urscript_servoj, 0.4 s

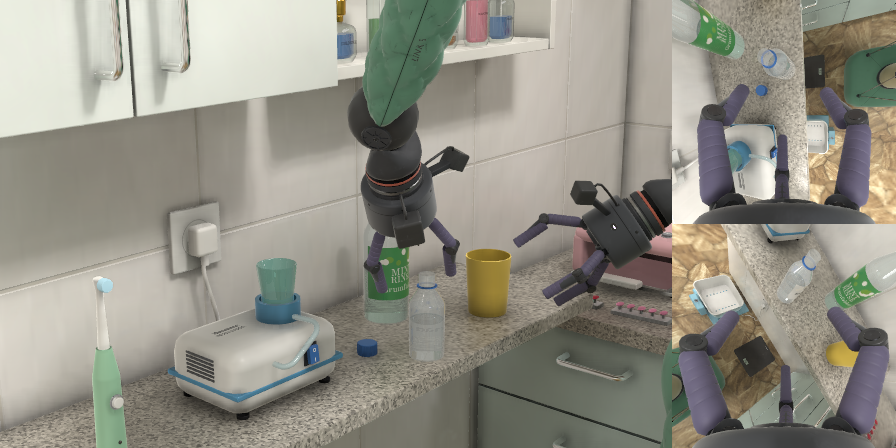R joints 17 4 62 110 135 42 -78, 443 -86 1042, 64 52 -56, 69 -7 72, 102. L joints 2 10 48 87 25 24 82, 525 76 1087, 22 -48 -85, -94 -34 -6, 86. Torso joints 402. Camera -232 1017 1463, 66 -70 -26, -73 -68 -2
servoj([0.2881, 0.0780, 1.0737, 1.9116, 2.3599, 0.7313, -1.3648]) # right
rq_move(1) # right
servoj([0.0385, 0.1726, 0.8462, 1.5175, 0.4334, 0.4179, 1.4381]) # left
rq_move(39) # left
set_torso([0.402])

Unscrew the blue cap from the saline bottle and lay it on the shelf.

servoj([0.2824, 0.0673, 1.0602, 1.9250, 2.3558, 0.7036, -1.3527]) # right
servoj([0.0474, 0.1566, 0.8588, 1.5227, 0.4772, 0.4215, 1.3885]) # left
rq_move(0) # left
